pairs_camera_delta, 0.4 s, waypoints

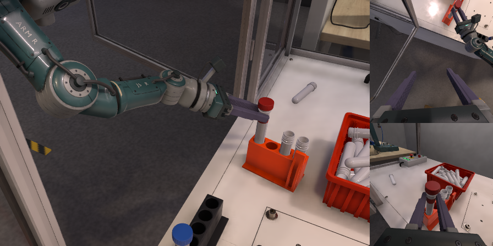R 175 -22 792, 91 23 35, 14 62 -78, 24. L -83 -328 797, 7 83 55, -5 56 -83, 80. Camera 643, 1 -78 -63

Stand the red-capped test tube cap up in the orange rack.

R: position x=+0 y=+31 z=+25 rotation rx=+0.0 ry=+0.0 rz=+0.1 grip=-6 | L: position x=+0 y=+0 z=+0
